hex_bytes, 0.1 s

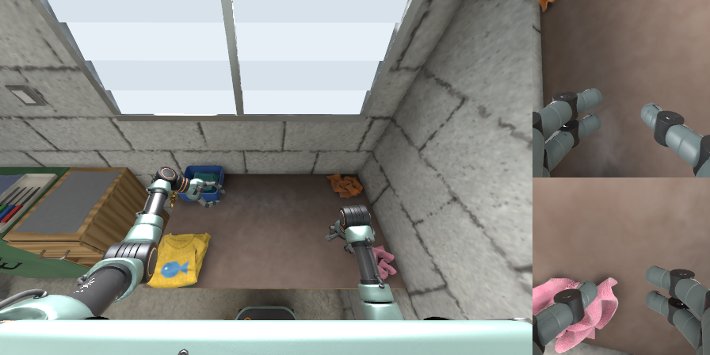R 306 729 267, 15 99 4, -40 2 92, 39, tips 0 -29 145, 12 28 147, -12 28 146. L -215 677 450, 72 69 11, -30 46 -84, 32, tips 0 25 146, 12 -24 146, -12 -24 146. Base. Head 0 50. Camera 858, 0 77 64, 100 0 0

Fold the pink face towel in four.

7C67C181F81F7D5873B0580080080080080080080080080084681683984985D73EBE3800800800800800800800800800800800800800800
